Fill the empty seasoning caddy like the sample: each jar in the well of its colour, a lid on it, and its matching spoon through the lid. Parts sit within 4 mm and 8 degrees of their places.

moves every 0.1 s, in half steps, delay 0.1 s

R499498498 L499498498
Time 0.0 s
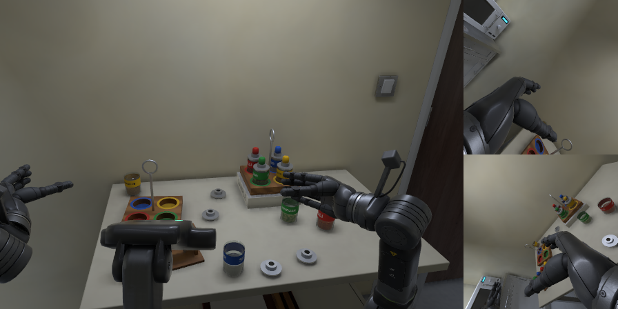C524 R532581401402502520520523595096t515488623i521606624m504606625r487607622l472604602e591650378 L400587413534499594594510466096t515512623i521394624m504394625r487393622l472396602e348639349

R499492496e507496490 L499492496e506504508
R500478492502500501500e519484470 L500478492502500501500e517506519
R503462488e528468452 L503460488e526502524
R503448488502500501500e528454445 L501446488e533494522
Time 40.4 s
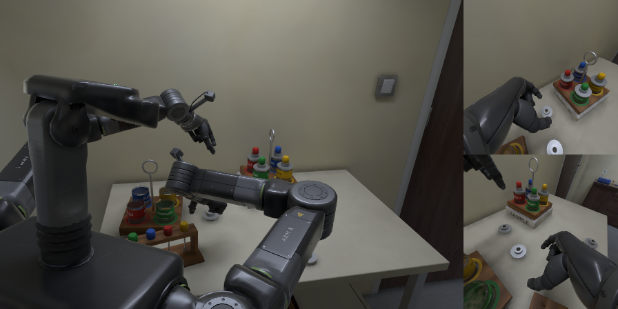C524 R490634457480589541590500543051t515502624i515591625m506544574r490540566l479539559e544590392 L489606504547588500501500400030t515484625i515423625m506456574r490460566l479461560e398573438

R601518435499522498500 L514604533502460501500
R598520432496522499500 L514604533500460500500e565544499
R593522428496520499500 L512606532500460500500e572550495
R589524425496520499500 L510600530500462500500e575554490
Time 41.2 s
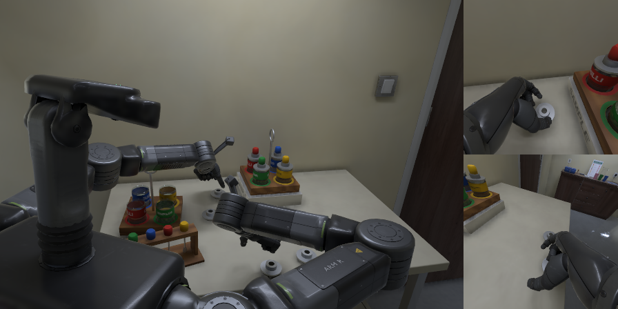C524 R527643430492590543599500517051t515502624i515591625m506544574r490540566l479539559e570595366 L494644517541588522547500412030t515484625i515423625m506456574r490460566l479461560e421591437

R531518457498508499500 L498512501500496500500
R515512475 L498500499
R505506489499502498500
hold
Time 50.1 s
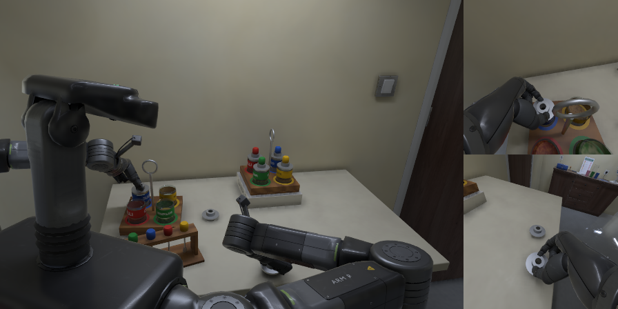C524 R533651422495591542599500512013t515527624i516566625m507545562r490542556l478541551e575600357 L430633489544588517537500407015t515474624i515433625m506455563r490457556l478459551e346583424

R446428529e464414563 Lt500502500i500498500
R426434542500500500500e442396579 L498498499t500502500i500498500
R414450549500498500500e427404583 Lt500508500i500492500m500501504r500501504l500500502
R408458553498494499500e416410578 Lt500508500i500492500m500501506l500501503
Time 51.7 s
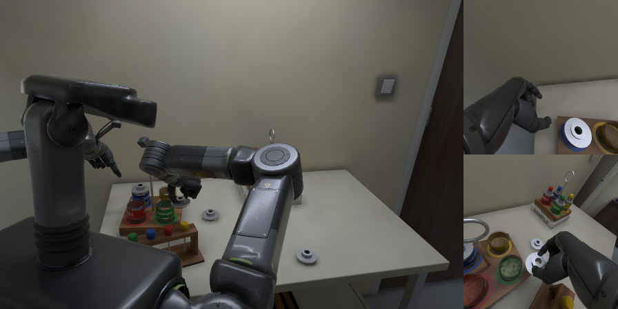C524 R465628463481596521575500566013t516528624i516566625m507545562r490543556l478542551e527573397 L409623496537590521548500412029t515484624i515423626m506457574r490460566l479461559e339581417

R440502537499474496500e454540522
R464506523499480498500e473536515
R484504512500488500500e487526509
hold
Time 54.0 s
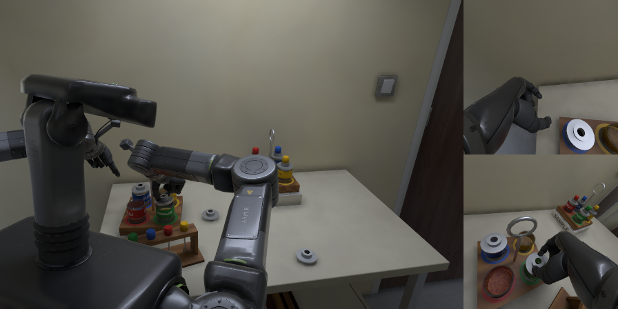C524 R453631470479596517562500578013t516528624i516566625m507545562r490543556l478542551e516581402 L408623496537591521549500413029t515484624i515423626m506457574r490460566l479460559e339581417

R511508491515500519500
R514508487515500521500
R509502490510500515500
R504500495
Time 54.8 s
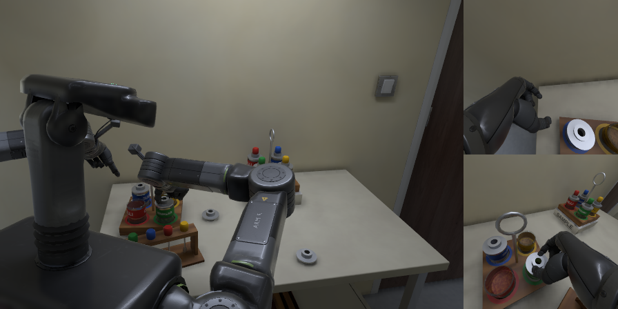C524 R454633469467591526562500578013t516528624i516566625m507545562r490543556l478542551e525585400 L408623496537591521549500413029t515484624i515423626m506457574r490460566l479460559e339581417

Rt500501500i500499500
Rt500499500i500501500
Rt500498500i500501500
Rt500498500i500502500
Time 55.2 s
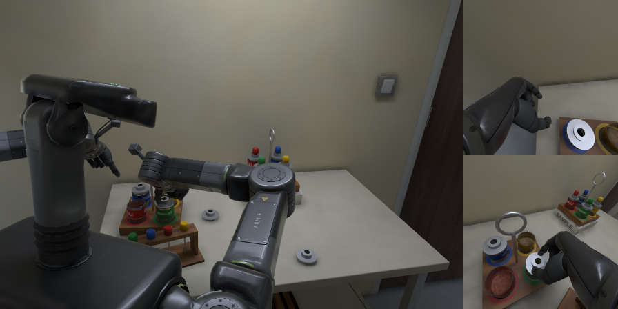C524 R454633469467591526562500578016t516526624i516568626m507545562r490543556l478542551e525585400 L408623496537591521549500413029t515484624i515423626m506457574r490460566l479460559e339581417

Rt500498500i500502500
Rt500492500i500508500m500499504r500498503l501498502
Rm500498507r500497504l500499503
Ri499506500m500499508r500498506l501498505
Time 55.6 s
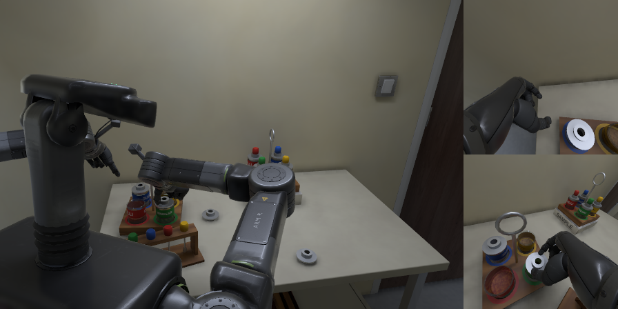C524 R454633469467591526562500578023t516521624i516573626m507544564r490542558l478541552e525585400 L408623496537591521549500413029t515484624i515423626m506457574r490460566l479460559e339581417

Rt499497500m500500507r500500504l500499503
Rm500500505r500500503l500500502
Rr500500502l500500502
Rr500500502
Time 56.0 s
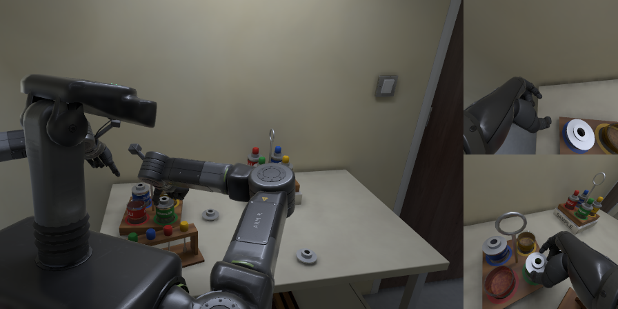C524 R454633469467591526562500578029t515516624i515577626m507543573r490540563l478540557e525585400 L408623496537591521549500413029t515484624i515423626m506457574r490460566l479460559e339581417

Rr500500502
Rm500500501r500500502l501500501
Rl501500501
Rr500500501
Rl500499501
R501490496
R501476496
R514468494502502501500 L508492502
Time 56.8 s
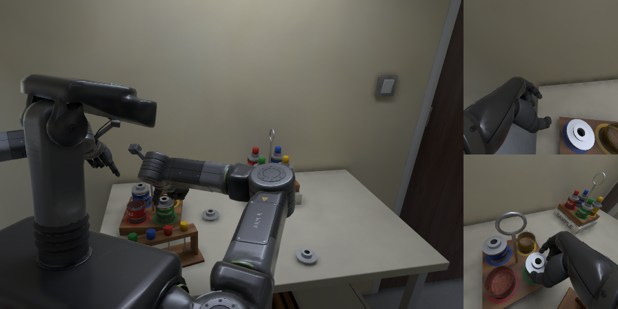C524 R454633469467591526562500578029t515516624i515577626m507543574r490540566l478539559e525585400 L408623496537591521549500413029t515484624i515423626m506457574r490460566l479460559e339581417

R535472487502506501500 L516484509
R565484477500514500500 L538478521
R590494467500520500500 L563478534
R608504462502524501500 L588482543
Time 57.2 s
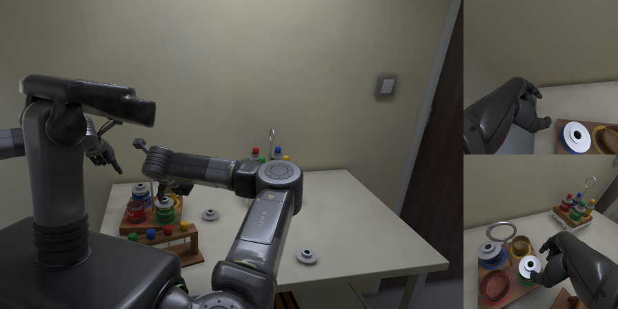C524 R460628467468590528565500576029t515516624i515577626m507543574r490540566l478539559e530582398 L411621498537591521549500413029t515484624i515423626m506457574r490460566l479460559e342579419

R613510459501526502500 L603486541e591476553
R613514461499528502500 L607490532e597476548
R611514460500530500500 L610492523e598482542
R609514460502530501500 L611494510e596488535
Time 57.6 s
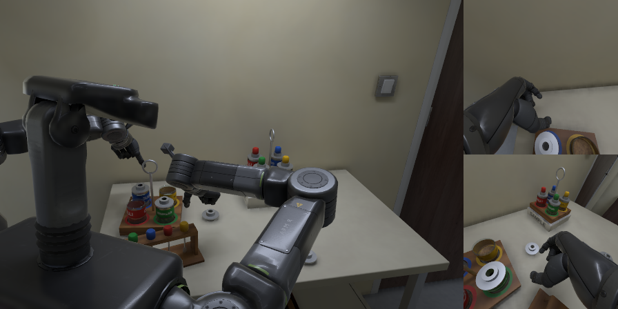C524 R482630460472590534578500563029t515516624i515577626m507543574r490540566l478539559e545583390 L430619507536591520549500413029t515484624i515423626m506457574r490460566l479460559e359575430

R609518458502530501500 L613502498e597494531
R611520460500530500500 L612506486e593500524
R613518461500532500500 L613512474e590504519
R611518460500530500500 L606514463e582504512
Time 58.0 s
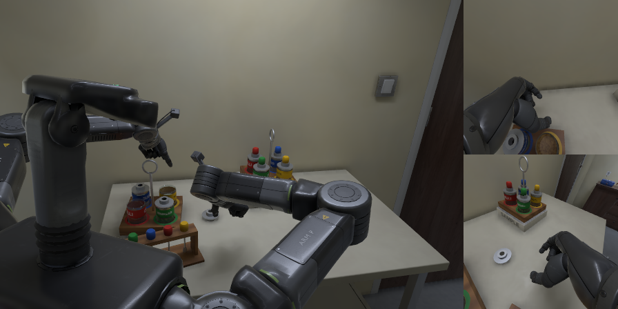C524 R504634453479589540589500546029t515516624i515577626m507543574r490540566l478539559e558585380 L452620508537591520549500413029t515484624i515423626m506457574r490460566l479460559e378573436

R609518460502530501500 L601522451e579502508
R609520460502530501500 L593530441e571508505
R608524462502530501500 L585540434e565514504
R608524464500528500500 L575548434e560518502
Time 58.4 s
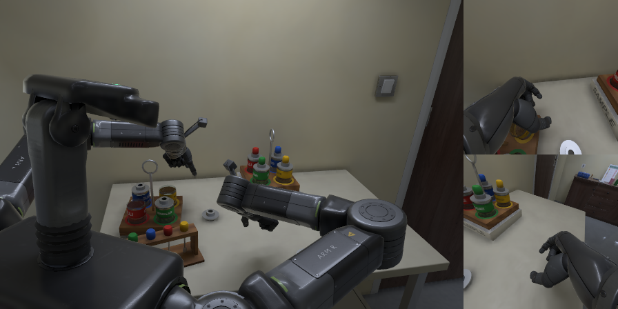C524 R526638445487589544596500527029t515516624i515577626m507543574r490540566l478539559e568587368 L472624499537591521549500413029t515484624i515423626m506457574r490460566l479460559e393574438

R608522462501528498500 L564560433e558522502
R602524462501526498500 L550570439e548526501
R590524467502524499500 L531576455
R571520476502518501500 L516564471
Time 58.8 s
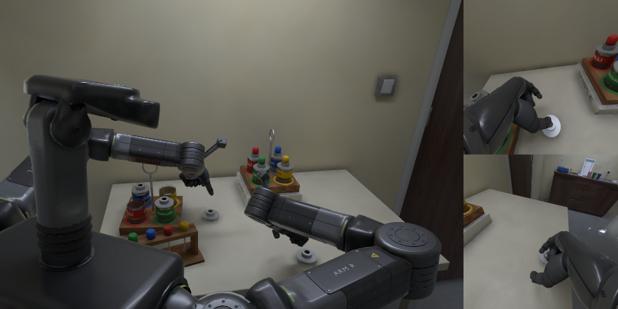C524 R548643438496589546600500508029t515516624i515577626m507543574r490540566l478539559e575591356 L486636487536591521549500413029t515484624i515423626m506457574r490460566l479460559e405578439

R549520482500512500500 L504552485
R526512489 L499528496
R510506494501502498500 L498512499
hold
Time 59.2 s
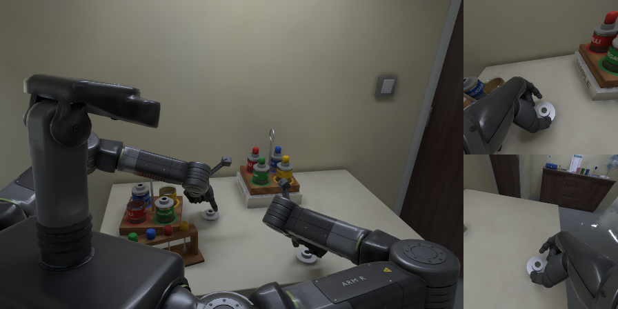C524 R559647435500588547600501499029t515516624i515577626m507543574r490540566l478539559e578593349 L489647483537591521549500413029t515484624i515423626m506457574r490460566l479460559e408583439

hold
R496496499
hold
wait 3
R496496501 L494498500
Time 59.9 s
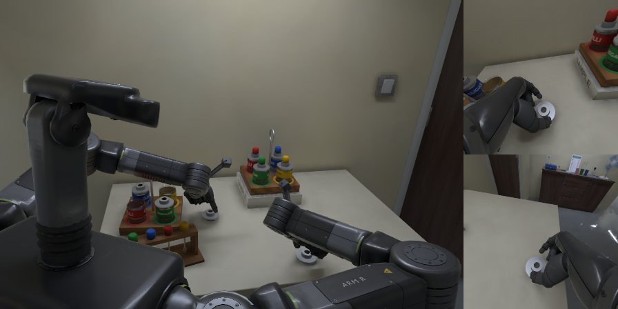C524 R560647435501588547600500499029t515516624i515577626m507543574r490540566l478539559e578593349 L489647483537591521549500413029t515484624i515423626m506457574r490460566l479460559e408584439

hold
hold
hold
L496514499t500497500i500503500
L496530499t500495500i500505500
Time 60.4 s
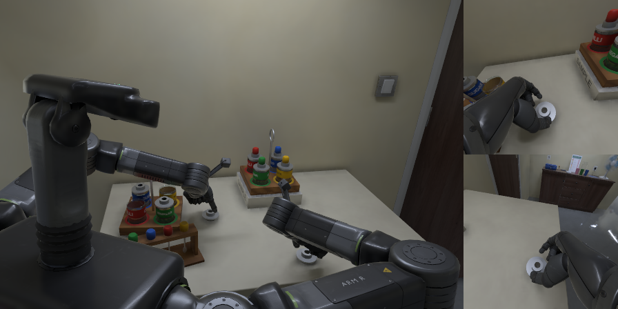C524 R559647435501588547600500499029t515516624i515577626m507543574r490540566l478539559e578593349 L488647483537591521549500413029t515484624i515423626m506457574r490460566l479460559e407584439

L496534499t500495500i500505500e504516501
L498520499t500495500i500506500e502510501
L498506499t500496500i500506500e500504500
R497496497 Lt500496500i500506500e500502500
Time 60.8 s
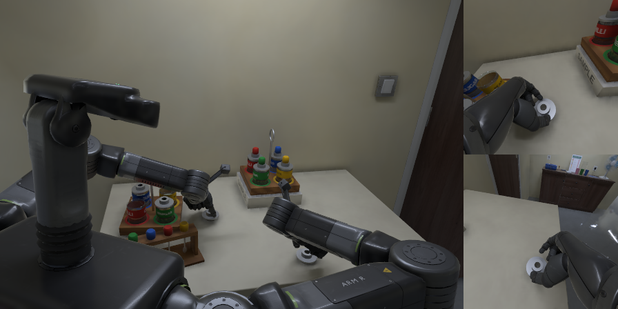C524 R559647435501588547600500499029t515516624i515577626m507543574r490540566l478539559e578593349 L488653484537591521549500413021t515478624i515428626m506457574r490460566l479460559e408586439

L496498499t500496500i500506500
Lt500496500i500506500
Lt500499499i500503499
Lt500492498i501509497m500500498r500500499l500500499
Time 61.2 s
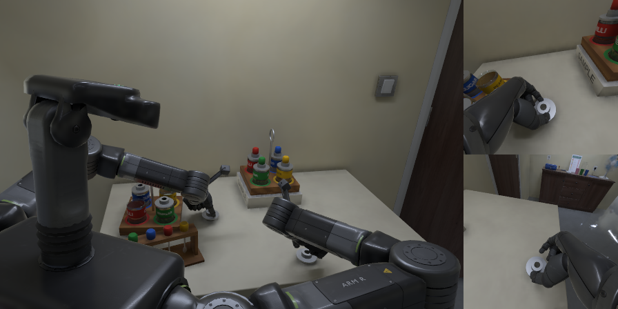C524 R559647435501588547600500499029t515516624i515577626m507543574r490540566l478539559e578593349 L488653484537591521549500413015t515475625i515434626m506457574r490460566l479460559e408587440

Lt501484496i502516495m500500497r500500497l500500497
Lt502479494i503519494m500500497
Lm500500497r500500497
L499488498t502479494i503519494m500500497r500500497l501499498
L499470498m500500497l501499498
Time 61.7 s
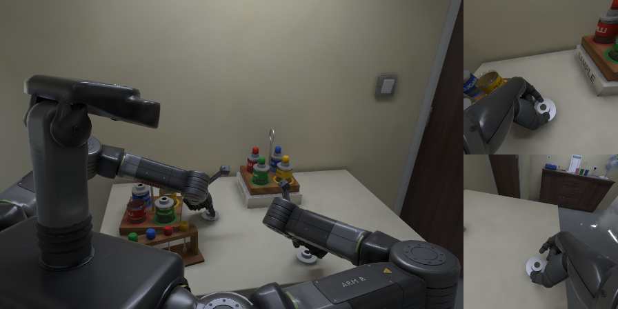C524 R559647435501588547600500499029t515516624i515577626m507543574r490540566l478539559e578593349 L488653483537591521549500413013t515474624i515436625m506457571r490460563l479460556e408587440

L492448485500498500500i503520493m500500497r500500497l501499498
L483428464499494502500m500500497l500500498e487454494
L472420438497490503500m500500497r500499497l500500498e482440491
L459422422496486505500
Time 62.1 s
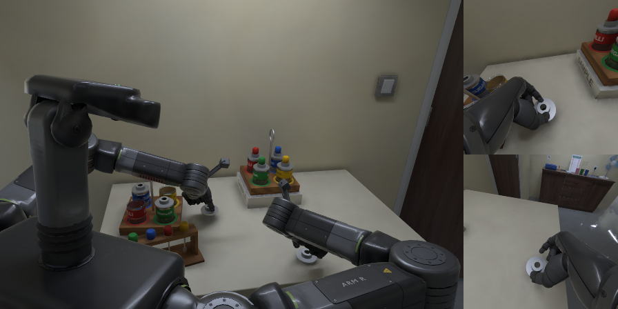C524 R559647435501588547600500499029t515516624i515577626m507543574r490540566l478539559e578593349 L487645481536591521550500414013t515474624i515436625m507456567r490460560l479459554e406582439

L445432416494484507500m500500497r500499498l500499498
L431438418494482507500
L416446429494482507500e453460489
L404452444494480507500m500499499r500499499e444458486
